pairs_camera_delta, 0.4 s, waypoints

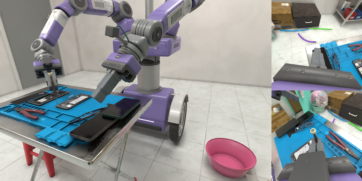R -313 -16 611, 45 75 -48, -86 21 -47, 8. L -93 14 403, -56 80 -23, -65 -24 72, 0. Camera 272, -4 -94 -35

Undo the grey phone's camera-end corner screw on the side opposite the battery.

R: position x=+4 y=-1 z=+1 rotation rx=+0.5 ry=+19.4 rz=+7.2 grip=-8 | L: position x=+0 y=+0 z=+0 grip=+1
